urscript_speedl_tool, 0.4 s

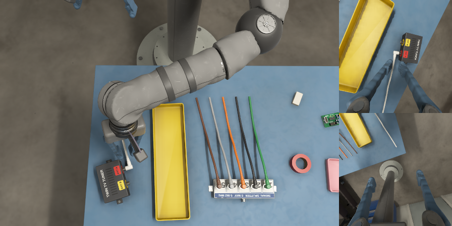R -158 621 437, 0 100 0, -98 0 17, 124. L -124 825 107, -9 95 -30, -94 -18 -30, 19. Camera 910, 0 97 26, 100 0 0

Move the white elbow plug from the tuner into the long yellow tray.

speedl(in_tool([0.000, 0.000, 0.000, 0.00, 0.00, 0.00]), a=5) # right
rq_move(0) # right
speedl(in_tool([-0.002, 0.001, 0.009, 0.00, 0.00, 0.00]), a=5) # left
rq_move(216) # left
